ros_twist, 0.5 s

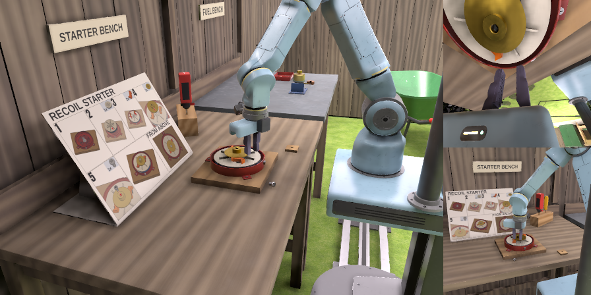R 391 216 940, 1 0 -100, -50 -86 -1, 21. Base. Camera 143 1108 1351, 33 -85 -41, -94 -35 -3

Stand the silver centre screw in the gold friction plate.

twist: {linear: {x: -0.104, y: 0.063, z: -0.075}, angular: {x: 0.01, y: 0.02, z: 0.57}}
gripper: {position: 0.019}
cmd_vel: {linear: {x: 0.000, y: 0.000}, angular: {z: 0.000}}
